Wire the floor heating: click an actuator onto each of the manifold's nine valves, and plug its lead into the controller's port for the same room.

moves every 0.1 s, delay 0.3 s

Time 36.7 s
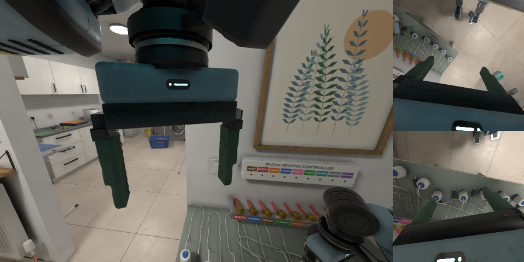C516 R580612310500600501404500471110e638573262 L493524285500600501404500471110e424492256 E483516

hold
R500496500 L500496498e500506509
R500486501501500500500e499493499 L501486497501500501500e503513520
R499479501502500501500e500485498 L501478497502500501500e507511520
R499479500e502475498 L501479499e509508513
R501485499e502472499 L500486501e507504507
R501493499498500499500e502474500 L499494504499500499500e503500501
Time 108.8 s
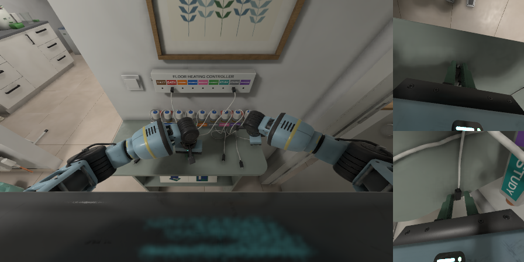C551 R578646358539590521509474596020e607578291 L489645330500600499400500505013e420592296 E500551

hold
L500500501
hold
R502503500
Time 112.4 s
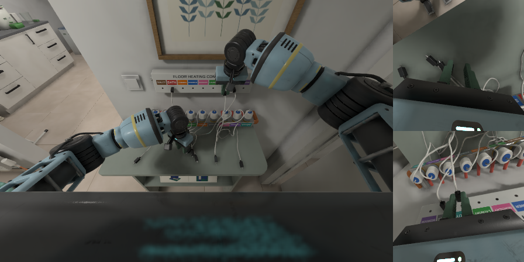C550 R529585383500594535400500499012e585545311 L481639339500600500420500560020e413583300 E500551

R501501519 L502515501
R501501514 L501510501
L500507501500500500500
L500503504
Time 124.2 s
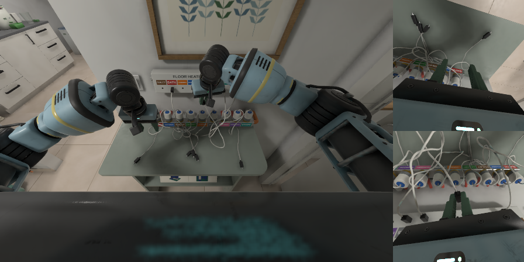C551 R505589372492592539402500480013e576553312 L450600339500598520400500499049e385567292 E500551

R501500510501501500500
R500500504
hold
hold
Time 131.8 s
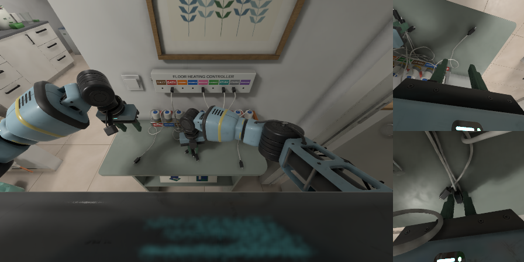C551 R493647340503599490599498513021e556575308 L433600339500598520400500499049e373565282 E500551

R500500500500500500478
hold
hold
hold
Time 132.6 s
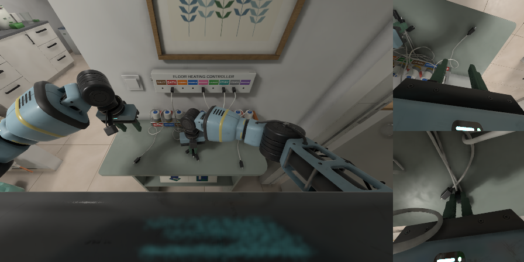C551 R493646340502599490599500513012e557575308 L433600339500598520400500499049e373565282 E500551

R505464498497528500500
R507465502497536500500
R509468505498539500500
R510471507498540501500
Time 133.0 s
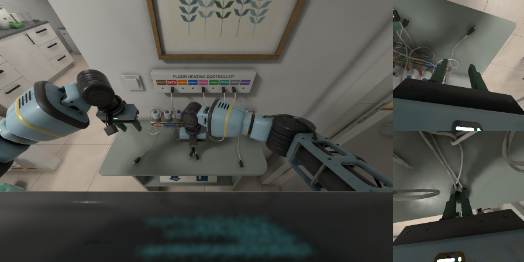C551 R494635339500599489600500495012e561571310 L433600339500598520400500499049e373565282 E500551

R511472508498540502500e520491501
R511474509498540502500
R511475511498540501500
R511475512498540502500
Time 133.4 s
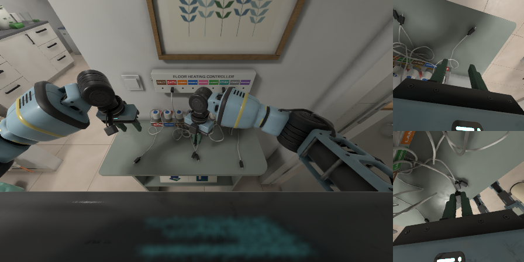C551 R498623340493599488584500446012e569568310 L433600339500598519400500499049e373565282 E500551

R511475513499541502500
R512477515499540502500
R512479517500540502500e513491499
R512480519500540502500
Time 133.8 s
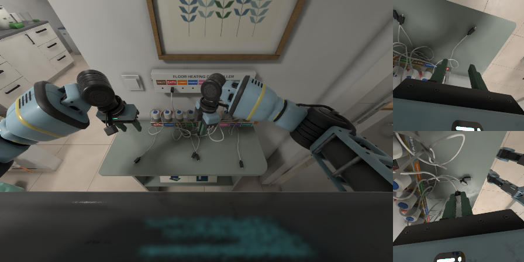C551 R503610346482598494531500405012e578564310 L433600339500598520400500499049e373565282 E500551

R512481520500540502500
R513482521501540502500
R512482521502540501500
R511483522502540501500
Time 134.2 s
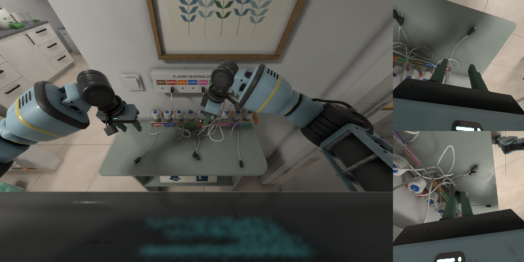C551 R508600353479598506470499404012e583561309 L433600339500598520400500499049e373565282 E500551

R510484523502540501500
R509484525502540501500e490487505
R508485525502539501500
R507488522502534501500
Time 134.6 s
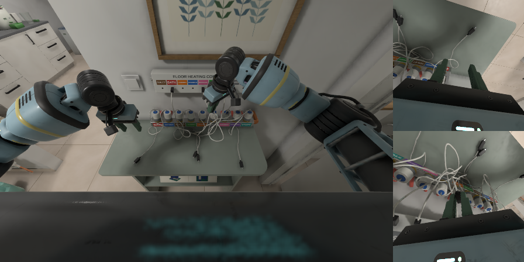C551 R514593363485597520421500439012e584558310 L433600339500598520400500499049e373565282 E500551

R505493520502526500500
R502496519501515500500
R501498517501506500500
R501499511
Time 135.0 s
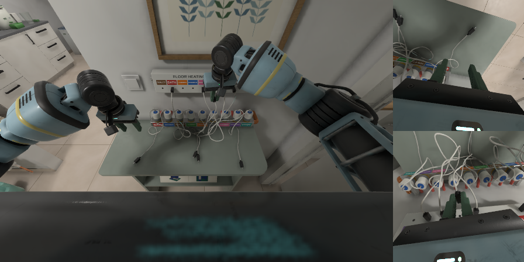C551 R517587372495596527401500484012e579553312 L433600339500598520400500499049e373565282 E500551

R500500504
hold
hold
hold
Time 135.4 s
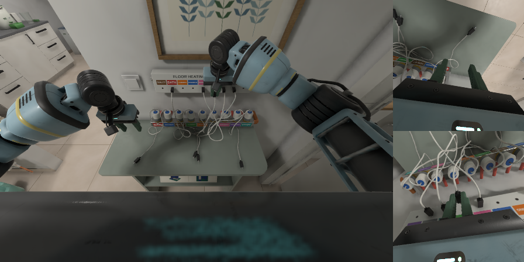C551 R518586379500596529400500499012e573551313 L433600339500598519400500499049e373565282 E500551

R499499510497500500500
R499498519494500500500
R498498519
R499500515
R500500515
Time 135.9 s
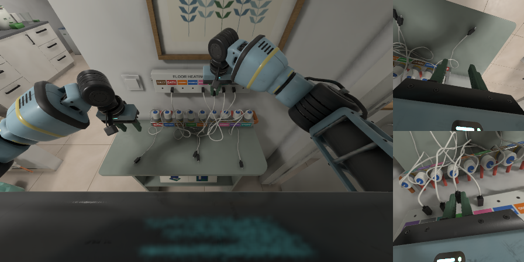C550 R517586381499596527400500499012e571550314 L433600339500598520400500499049e373565282 E500551

R500501517501500500500
R500501515
R500501514 L499501503500500500500
hold
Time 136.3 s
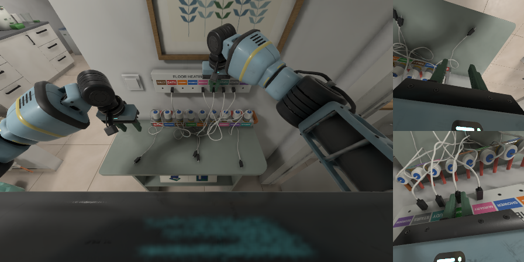C550 R517586388500598522400500499012e561547315 L433600339500598520400500499049e373565283 E500551

hold
R500501506
R500500500
R500500499
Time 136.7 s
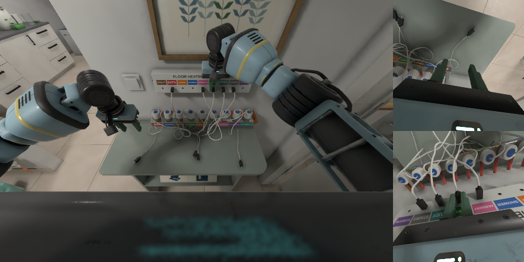C550 R517586389500598520400500499012e558546316 L433599339500598520400500499049e373565283 E500551

hold
L500500499
hold
R500500499500499500515 L502501500500502500480
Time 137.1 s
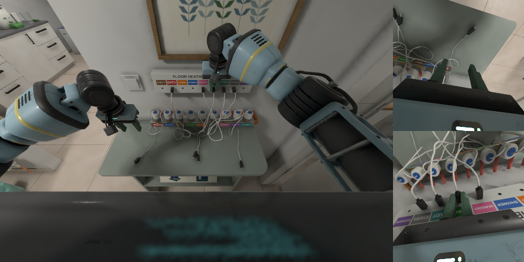C551 R517586387500597523400500499012e563547314 L433600339500598520400500499049e373565281 E500551

L510504500500513500500
R500499499501500500500 L519508500500525501500
R500500500 L526512500499534502500
R500499500500500500500 L530513500499539501500
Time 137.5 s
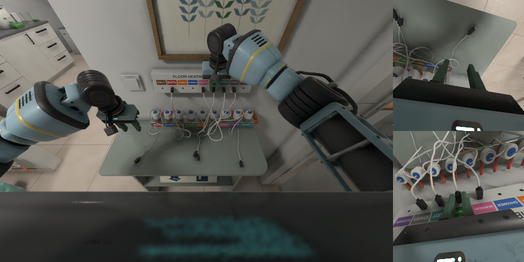C551 R517586387500597523400500499022e563547314 L434600339501598520400500502037e373565282 E500551

R500488497 L530512500500541501500
R501477493500497500500 L530512500501541501500e513502512
R504480490501489500500e516491499 L530512499501541501500e515501513
R508492487501481500505e526499498 L530513499501541501500e517503513
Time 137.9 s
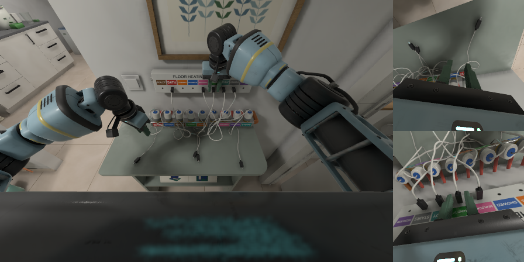C551 R517585387500597523400500499027e563547314 L445605339509598516415499553029e378567285 E500551

R514503481501472501500 L530512500501540501500
R518512475501464501500 L530513499501541501500
R521515472501460501500 L530512499501541501500
R521518469501459501500 L529512499502541501500
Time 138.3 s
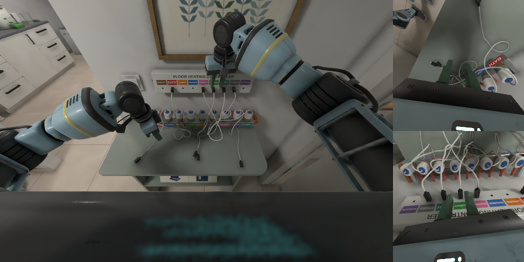C550 R519578382495597525403500478032e571545314 L459611339515598510463496593029e384568291 E500551

R520521469501459502500 L528513499502541500500
R518523469500459502500 L528513499502541500500
R516525470500459502500e528513483 L528512499502541500500
R514526470500459502500 L528513499501541499500
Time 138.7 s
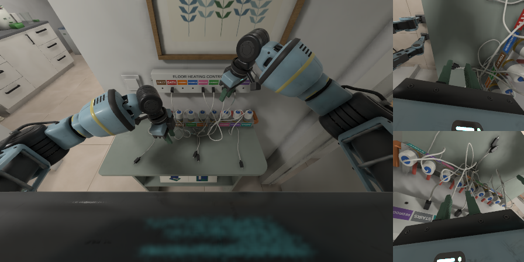C551 R528585369480596519433500426032e590553308 L472616339517598502524494597029e394570298 E500551

R513526471500460502500 L528514500501541499500
R513527471500460502500 L526515500502541499500
R513528471499459502500 L524517500502540498500
R513529472499459502500 L521520499501538498500
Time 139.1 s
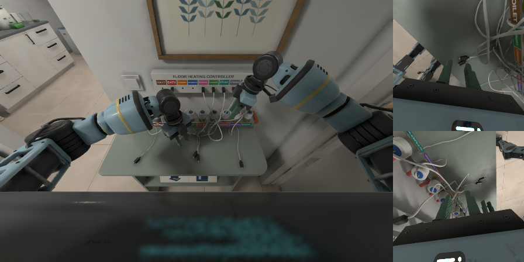C551 R535595357471595506481500402032e603560301 L483621338516598494571493570029e406571303 E500551

R515530473499459502500 L515520499501531499500e522501504
R515530474499459502500 L509518500501522499500
R515530475499459501500 L504512501501512499500
R515531476498460501500e500507497 L501507500
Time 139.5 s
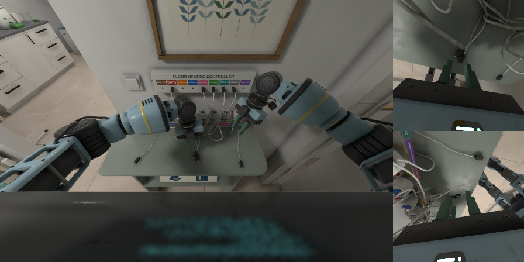C551 R541609343471594484548500412032e608566296 L494630338511598486599490511029e420573306 E500551

R515531478498460501500e499506498 L500503500
R515531479498461501500e497507498
R511529485499468501500
R507524491499477501500
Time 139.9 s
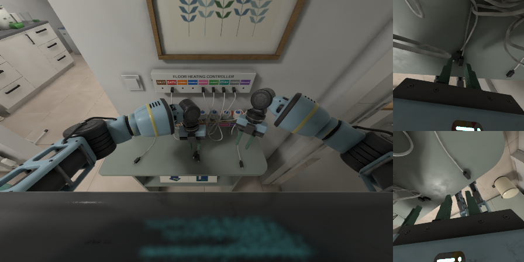C551 R547621333483593469587500450032e609570293 L496634338510598485599489495029e424574307 E500551

R503517495499488500500
R501508499500496500500
hold
hold
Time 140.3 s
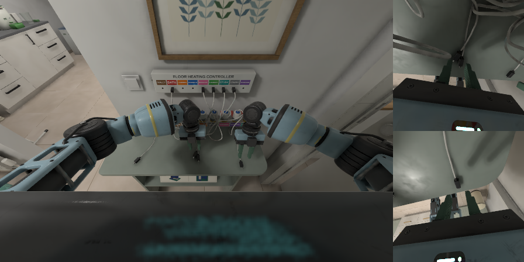C551 R553635326499592462600500499032e607574293 L496635338510598485599489495029e424574307 E500551

R500500500
hold
R500502500 L500502500
R499514499500501500500 L500510500500503500500
R498526498 L500518500500505500500
R499528498500501500500 L500520500500504500500
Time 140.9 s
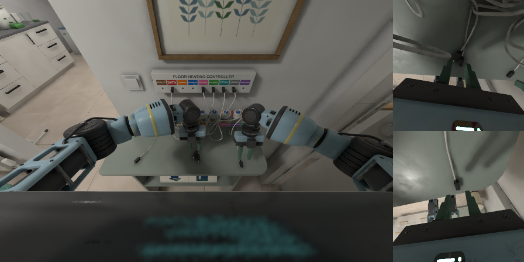C551 R553636326500592462600500500032e607575293 L496635338510598486599489496029e424574307 E500551

R500522499501501500467 L500518500500503501500
R500513499 L500516500
L501513500500501500470
L500508500
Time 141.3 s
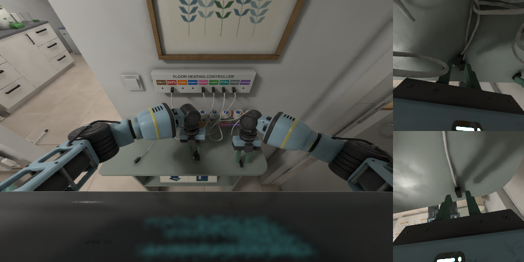C551 R552644326500592462600500499032e605579292 L496640338509598485599489491029e426576306 E500551

hold
hold
hold
hold
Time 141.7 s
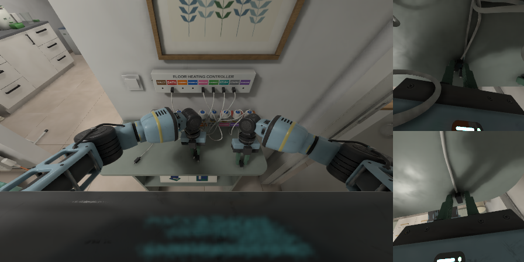C551 R552648326499593463600500498028e604580292 L497646339509598485599489488020e428578305 E500551

R499499501
R499489500500503500500
R500478500500508500500 L498503498
R500474500500518500500 L498496488
